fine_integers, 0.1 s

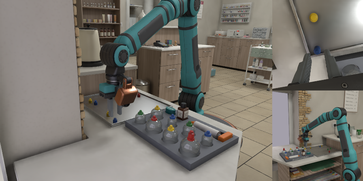R 678 305 772, 0 0 -100, -97 -22 0, 28. Camera 903 1016 1096, -38 -87 -30, -92 40 2
67781,30545,77190,-24567,19557,-26,2776

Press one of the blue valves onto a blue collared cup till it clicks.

67779,30496,76496,-24556,19563,-37,2776
